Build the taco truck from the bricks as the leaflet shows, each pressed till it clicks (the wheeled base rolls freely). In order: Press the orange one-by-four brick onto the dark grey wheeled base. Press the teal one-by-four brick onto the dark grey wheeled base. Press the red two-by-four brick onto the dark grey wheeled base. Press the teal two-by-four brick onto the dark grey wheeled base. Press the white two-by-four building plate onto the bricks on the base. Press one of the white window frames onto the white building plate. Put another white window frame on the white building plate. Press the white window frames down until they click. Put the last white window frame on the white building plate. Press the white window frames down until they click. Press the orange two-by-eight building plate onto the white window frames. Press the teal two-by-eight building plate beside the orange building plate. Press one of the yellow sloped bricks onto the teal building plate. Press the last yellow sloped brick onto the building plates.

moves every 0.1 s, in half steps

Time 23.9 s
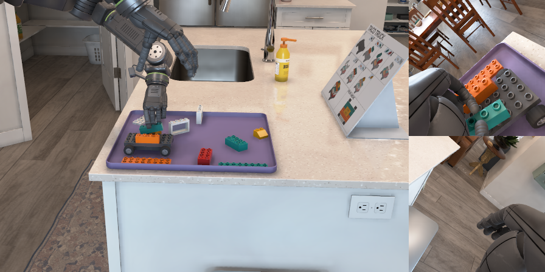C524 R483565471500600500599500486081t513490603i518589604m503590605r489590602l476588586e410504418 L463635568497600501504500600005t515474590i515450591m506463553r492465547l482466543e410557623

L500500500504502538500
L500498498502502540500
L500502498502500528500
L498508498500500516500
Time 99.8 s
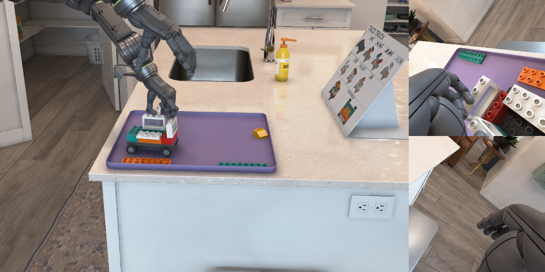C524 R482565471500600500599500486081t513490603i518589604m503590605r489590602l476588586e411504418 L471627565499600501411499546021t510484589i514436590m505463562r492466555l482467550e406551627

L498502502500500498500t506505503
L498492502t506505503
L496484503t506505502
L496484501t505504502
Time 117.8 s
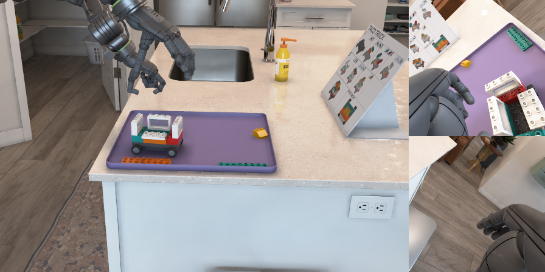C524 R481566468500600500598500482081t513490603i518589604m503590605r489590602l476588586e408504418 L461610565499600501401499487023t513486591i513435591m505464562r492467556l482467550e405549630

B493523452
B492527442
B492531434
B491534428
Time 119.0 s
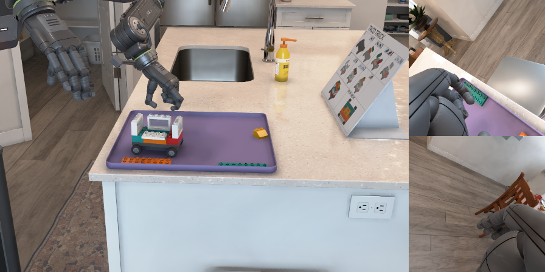C524 R445565443500600500577500436081t513490603i518589604m503590605r489590602l476588586e356504434 L475610537499600501407499537023t513486591i513435591m505464562r492467556l482467550e458549619

hold
hold
hold
hold
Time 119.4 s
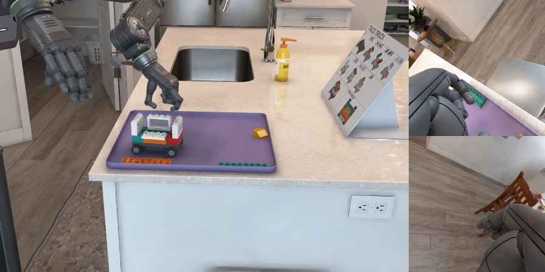C524 R444566442500600500577500436081t513490603i518589604m503590605r489590602l476588586e355504434 L475610536499600501407499537023t513486591i513435591m505464562r492467556l482467550e459549619

hold
L496500503500512500500t501497500i501504500
L496500501500526500500t501496500i501505500
L494504501500542500500
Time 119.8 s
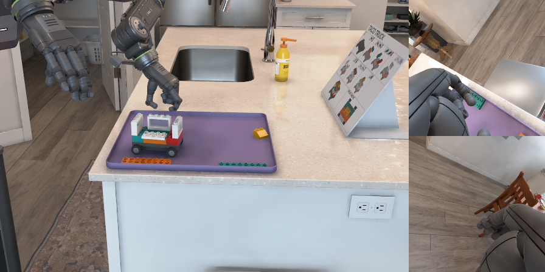C524 R445565442500600500577500436081t513490603i518589604m503590605r489590602l476588586e355504434 L475611537499600501410499544019t514483591i514439591m505464562r492467556l482467550e458548620

L492508501500556500500t500497500i500505500
L488514502500568500500i500505500
L486518504498580500500t500498500
L484522504498586498500t500497500
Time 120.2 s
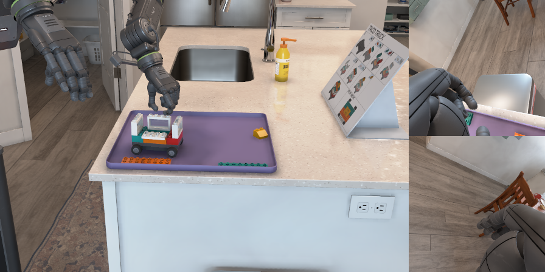C524 R444565442500600500577500436081t513490603i518589604m503590605r489590602l476588586e355504434 L473613537499600502433498574014t514480591i514444591m505464562r492467556l482467550e455546625

L484524504498590498500t501497500
L483526505498590500500t500500499i500502499
L483528505498590500500t501494498i501507498m500500498r500499498l500500499
L483528505498590500500t500499500i500501500m499500500r499500500l500500501
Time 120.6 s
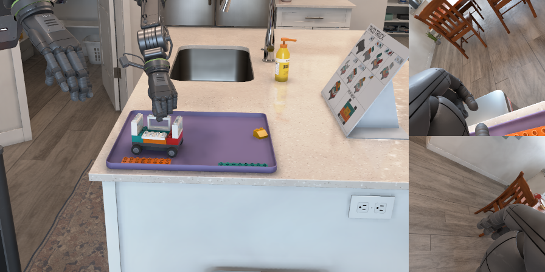C524 R445565442500600500577500436081t513490603i518589604m503590605r489590602l476588586e355504434 L471618538500600502476498597008t514476590i515448590m505464561r492466555l482467549e453544627

L483528505496590499500t501495499i501504499m500500499r500500499l500500499
L482528503496590499500t500501501i499496501m500500501r500500501l500500501
L480530503496590501500
L478530503498592500500
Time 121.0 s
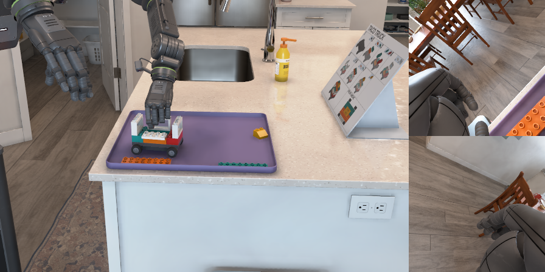C524 R445565442500600500577500436081t513490603i518589604m503590605r489590602l476588586e355504434 L469623539501600501524499597009t514476590i515445591m505464562r492466555l482467550e455546624

L478530503498592500500e527522453
L478530503498592500500
L480532503498592500500
L480532503498592500500
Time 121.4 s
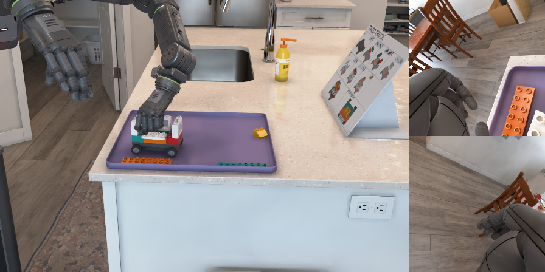C524 R445565442500600500577500436081t513490603i518589604m503590605r489590602l476588586e355504434 L466628539501600500567500574009t514476590i514445591m505464562r492466556l482467550e459550617

L480532503500592500500
L482532503500592500500
L484530502500590500500
L484528502500584500500
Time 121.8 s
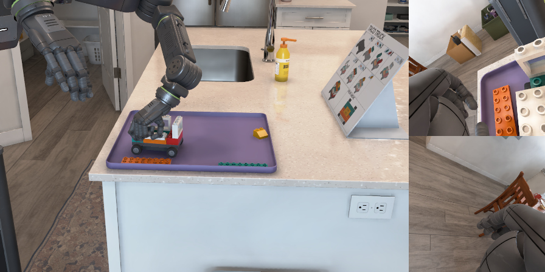C524 R445565442500600500577500436081t513490603i518589604m503590605r489590602l476588586e355504434 L464634540500600499594500533009t514476590i514445591m505464562r492466556l482467550e463555607

L486524502500576500500e518512434
L490518502502562500500e519500438
L494512501502550500500e518492445
L496508503502532500500e512492462
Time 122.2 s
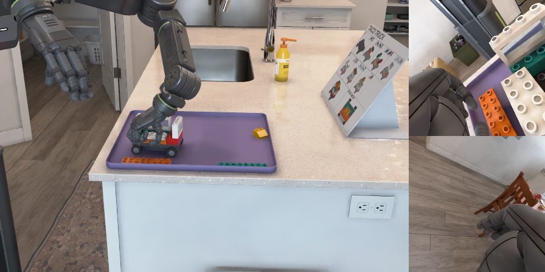C524 R445565442500600500577500436081t513490603i518589604m503590605r489590602l476588586e355504434 L462637540500600499600500502009t514476590i514445591m505464562r492466556l482467550e466557598

hold
hold
L498498500
hold
hold
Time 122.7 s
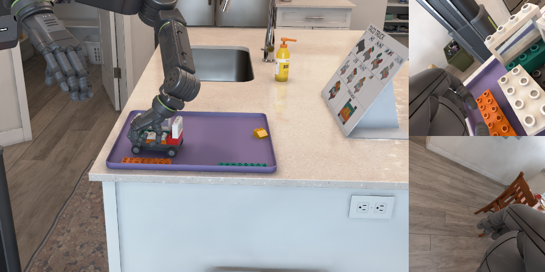C524 R444565442500600500577500436081t513490603i518589604m503590605r489590602l476588586e355504434 L462637540500600500600500495009t514476590i514445591m505464562r492466556l482467550e466556596

L497528496e501508482
L499556494e502516463
L499560496
L499546496
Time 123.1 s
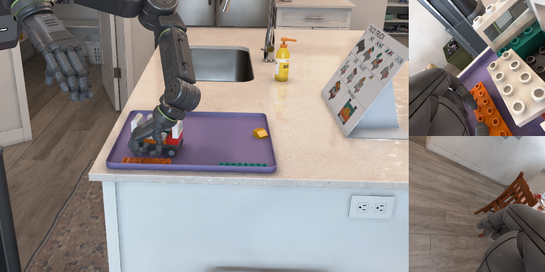C524 R445565442500600500577500436081t513490603i518589604m503590605r489590602l476588586e355504434 L463645539499600500600501495009t514476590i514445591m505464562r492466556l482467550e467558592

L498528498
L496516501
hold
L498502502
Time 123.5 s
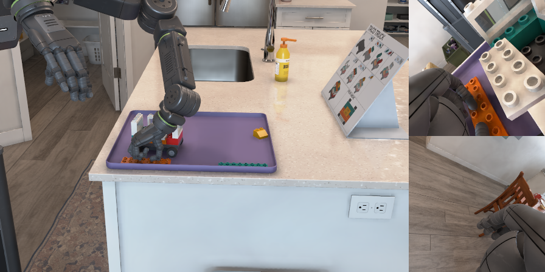C524 R444565442500600500577500436081t513490603i518589604m503590605r489590602l476588586e355504434 L463647539500600500600500495010t514477591i515445591m505464562r492466556l482467550e466559591

L504502501i500500501
L510500502
L521500503
L531500503
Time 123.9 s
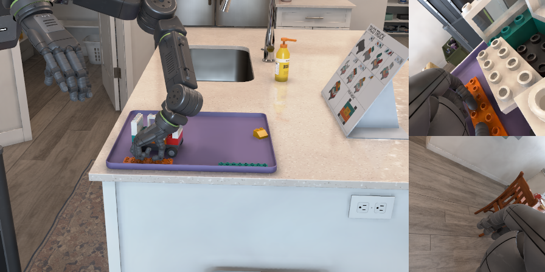C524 R444565442500600500577500436081t513490603i518589604m503590605r489590602l476588586e355504434 L464647540500600500600500495010t514477591i515445591m505464562r492466556l482467550e466559590

L537502504
L539502504
L539502504e503498477
L541500504e504494475
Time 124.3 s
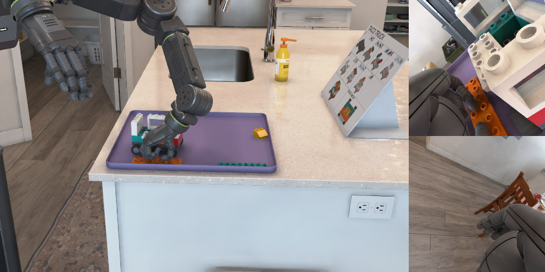C524 R444565442500600500577500436081t513490603i518589604m503590605r489590602l476588586e355504434 L471647540499600500600501495010t514477591i515445591m505464562r492466556l482467550e466560588

L541500504i499499502e504494473
L541500504e504494471
L541500506e503494469
L541502506e501498469
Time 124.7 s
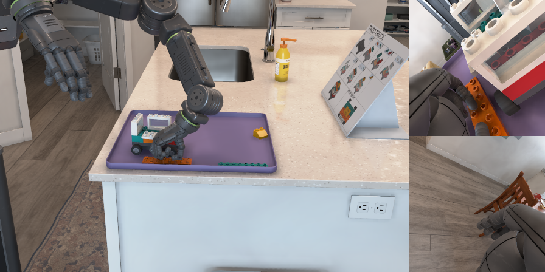C524 R444565442500600500577500436081t513490603i518589604m503590605r489590602l476588586e355504434 L477647541499600500600501495010t514477591i514445592m505464562r492466556l482467550e467559585

L541502506
L543502506
L541502504
L539502504
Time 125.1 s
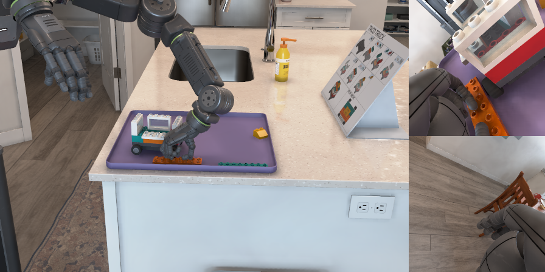C524 R444565442500600500577500436081t513490603i518589604m503590605r489590602l476588586e355504434 L484647541499600500600501495010t514477591i514444592m505464562r492466556l482467550e467559581

L531502503i500500501e497506468
L523502503e497502470
Le498498476
hold
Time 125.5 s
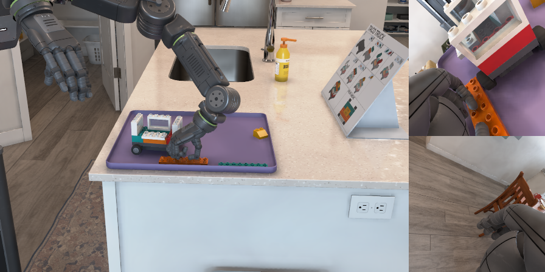C524 R444565442500600500577500436081t513490603i518589604m503590605r489590602l476588586e355504434 L487647541499600500600501495010t514477591i514444592m505464562r492466556l482467550e467560577

L502496502
L498492502
L498490502
hold
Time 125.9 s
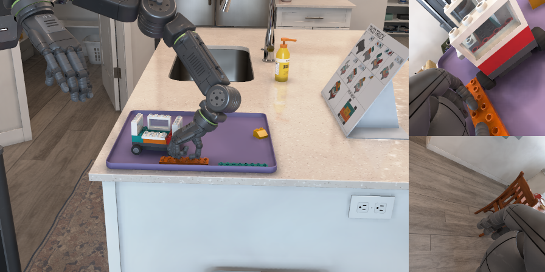C524 R445566442500600500577500436081t513490603i518589604m503590605r489590602l476588586e355504434 L488646542500600500600500495010t514477591i514444593m505464562r492466556l482467550e467559577

Li500500499
hold
hold
hold
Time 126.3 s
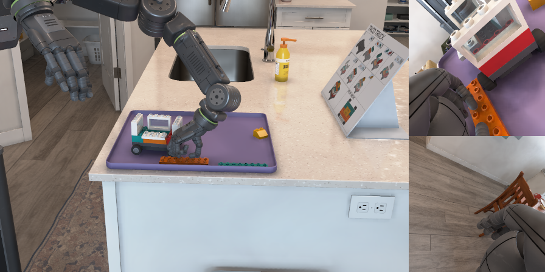C524 R444565442500600500577500436081t513490603i518589604m503590605r489590602l476588586e355504434 L488646542500600500600500495010t514477591i514444592m505464562r492466556l482467550e468558577

L496498501500488500500
L496498501500474500500
L496496501500456500500
L496494503500444500500
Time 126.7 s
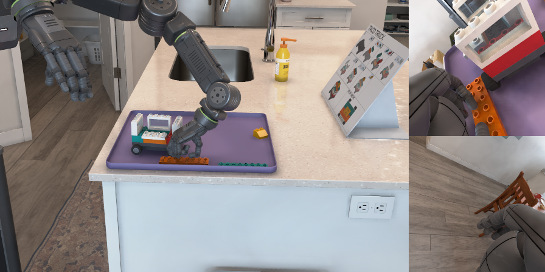C524 R445565442500600500577500436081t513490603i518589604m503590605r489590602l476588586e355504434 L488646542500600500600500510010t514477591i514444592m505464562r492466556l482467550e468558580

L498492502500430500500
L498490502500422500500e499484561
L498490502500414500500e496482569
L498488502498412500500e495478572
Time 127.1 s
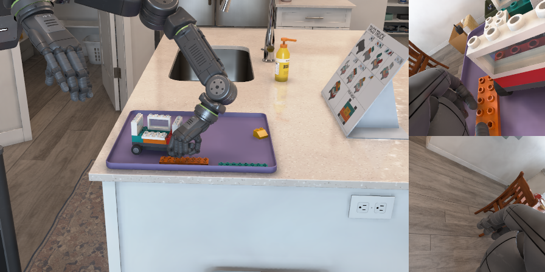C524 R445565442500600500577500436081t513490603i518589604m503590605r489590602l476588586e355504434 L488645542500600501587500550010t514477591i514444592m505464562r492466556l482467550e467556589

L498488500498410500500
L498488500498410500500
L496488501500410500500
L496488503500410500500
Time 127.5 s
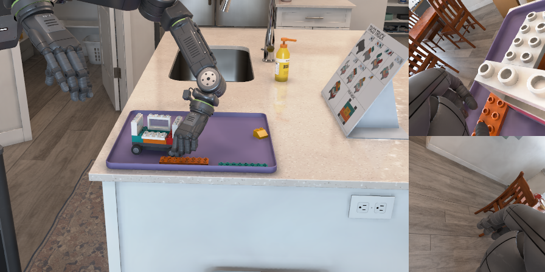C524 R445565442500600500577500436081t513490603i518589604m503590605r489590602l476588586e355504434 L488644542500600501553500585010t514477591i514444592m505464562r492466556l482467550e466553601

L496488501498416500500
L496490501498424500500
L498492500498438498500
L498494498498450500500
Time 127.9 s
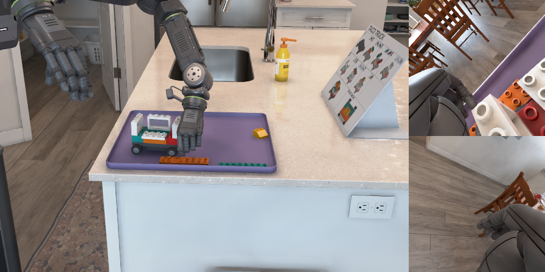C524 R444565442500600500577500436081t513490603i518589604m503590605r489590602l476588586e355504434 L488642542500600500515500599010t514477591i514444592m505464562r492466556l482467550e463549610

L498496498498468500500
hold
hold
hold
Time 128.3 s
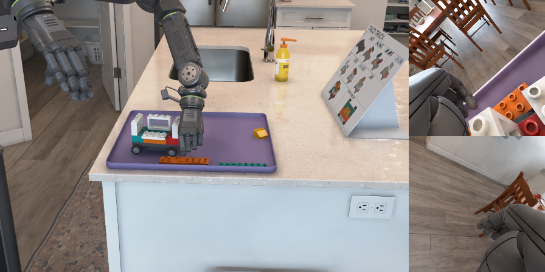C524 R445565442500600500577500436081t513490603i518589604m503590605r489590602l476588586e355504434 L488642542499600499505501600010t514477591i514444592m505464562r492466556l482467550e463548612

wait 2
L496514501
L496530501
L496532501
L496526501
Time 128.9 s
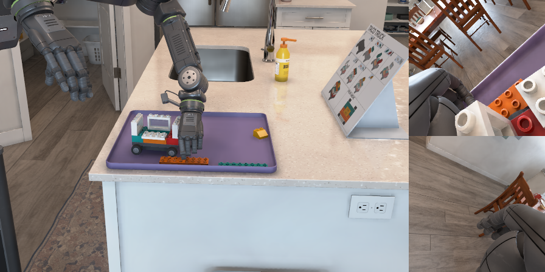C524 R445565442500600500577500436081t513490603i518589604m503590605r489590602l476588586e355504434 L488646542499600500505501600010t514477591i514444592m505464562r492466556l482467550e463551611

L496516499
L496512501
hold
hold
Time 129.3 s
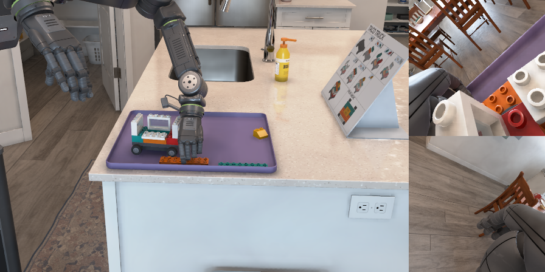C524 R444565442500600500577500436081t513490603i518589604m503590605r489590602l476588586e355504434 L488648542500600499505501600010t514477590i514444591m505464562r492466556l482467550e463552610

hold
Lt500498500i500502500
Lt500495500i500504500
Lt500497500
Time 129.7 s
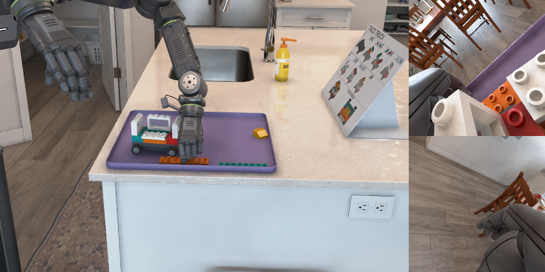C524 R444565442500600500577500436081t513490603i518589604m503590605r489590602l476588586e355504434 L488648542500600499505501600008t514475590i515446591m505464562r492466556l482467550e462553610

Lt500501500i500504501
Lt500499499i500501499l500500499
Lt500497499i500502499m500500498r500500497l501500498
Lm500500497
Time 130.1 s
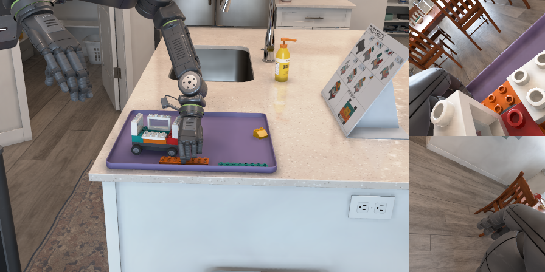C524 R444565442500600500577500436081t513490603i518589604m503590605r489590602l476588586e355504434 L488648542500600499505501600007t514475590i515447591m505464561r492466554l482467549e463553610

Lt501496499i501503500l501500498
Lm500500497r500500498l500500498
Lm500500497r500500498l500500498
Li500503499r500500498l500500498
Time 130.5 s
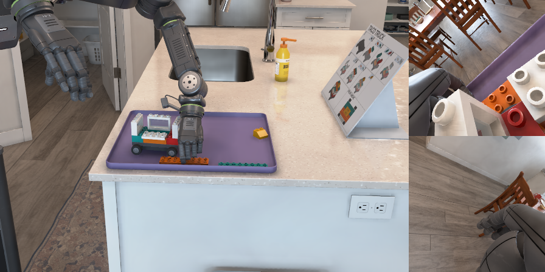C524 R444565442500600500577500436081t513490603i518589604m503590605r489590602l476588586e355504434 L488648542500600499505501600007t515475590i515448591m505463557r492466551l482467546e463553610

hold
Lt500496499m500499498r500499498l500499499
hold
Ll500499499
L498498500t500497499i500502499
L498496500m500500501r499500500
Lr499500501l500500501
L498492498m500501502
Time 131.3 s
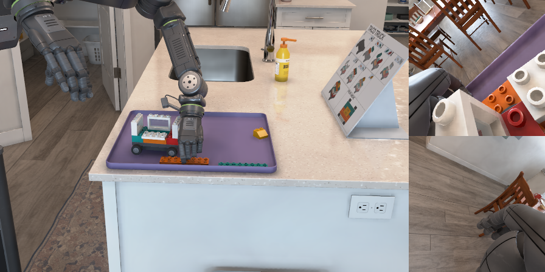C524 R445565442500600500577500436081t513490603i518589604m503590605r489590602l476588586e355504434 L488648542500600499505501600007t514475590i515448591m505463556r491465550l482466545e463552610

L496490499i500501500r500500501
L496486499
L496482501
L496458501t501498499m500500501r500500501
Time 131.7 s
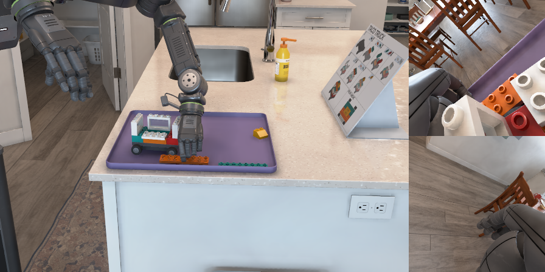C524 R444565442500600500577500436081t513490603i518589604m503590605r489590602l476588586e355504434 L488646542500600499505501600006t514475590i515447592m505464557r492465551l482466546e463551611

L496428501
L496396501
L494372501
L492360503502502500500
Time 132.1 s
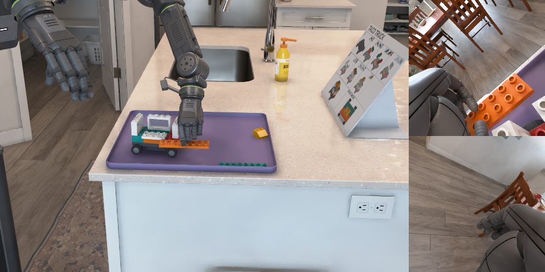C524 R445565442500600500577500436081t513490603i518589604m503590605r489590602l476588586e355504434 L488633542500600499505501600006t514474590i515447592m505464558r492465551l482466546e461544616

L490354503
L489354506
L489352508500502500500
L487352510
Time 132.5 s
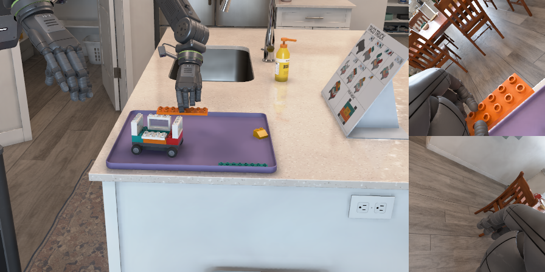C524 R444565442500600500577500436081t513490603i518589604m503590605r489590602l476588586e355504434 L487610543500600500506500600006t514474590i515447592m505464558r492465551l482466546e456538625

L484352513l501500501
L478354515500504500500
L474354518
L465358524500506502500
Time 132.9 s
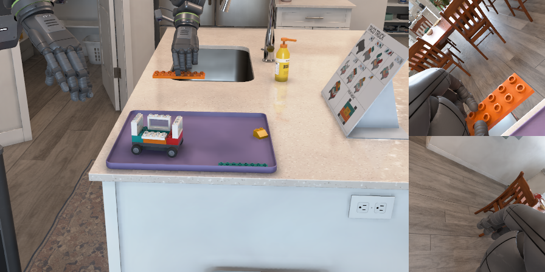C524 R445565442500600500577500436081t513490603i518589604m503590605r489590602l476588586e355504434 L484587545501600499507501600006t514474590i515447592m505464558r492465552l482466547e450536632

L456370531500506502500
L442418543500508502500
L431476551500508502500e450526542
L435544548500508502500e446532543
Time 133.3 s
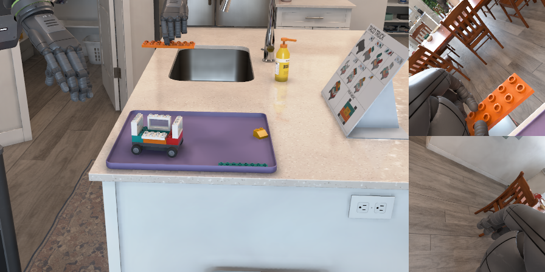C524 R445565442500600500577500436081t513490603i518589604m503590605r489590602l476588586e355504434 L478572550501600499510501600006t514474590i515447592m505464558r492465552l482466547e444537638

L445592539500508502500e455532533
L460622528e467520523
L470636519e481514511
L480642513500504500500e496506503
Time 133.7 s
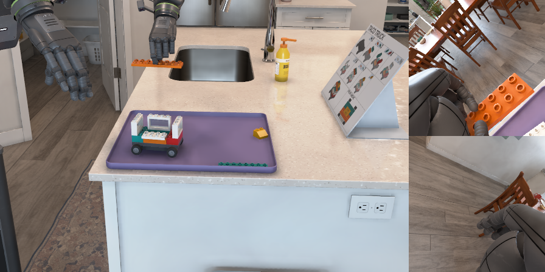C524 R444565443500600500577500436081t513490603i518589604m503590605r489590602l476588586e355504434 L470589556499600499513501599006t514474590i515447592m505464558r492465552l482466547e438542642

L483642509
L487636508
L489624506
L493604505
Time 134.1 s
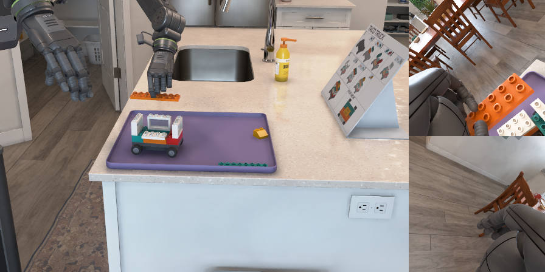C524 R445565442500600500577500436081t513490603i518589604m503590605r489590602l476588586e355504434 L468611557499600499515501599006t514474590i515447592m505464558r492465552l482466547e440541640

L494582503
L496552503
hold
hold
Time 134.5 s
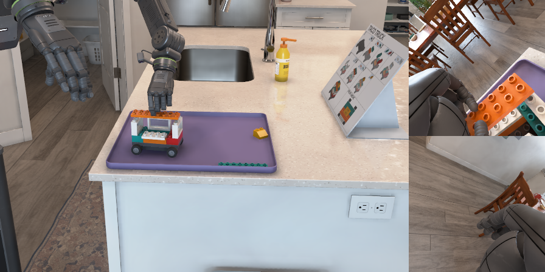C524 R445565442500600500577500436081t513490603i518589604m503590605r489590602l476588586e355504434 L468621558499600499515501599006t514474590i515447592m505464558r492465552l482466547e444541637

hold
hold
hold
L496504501496504501500
L498508502490506502500
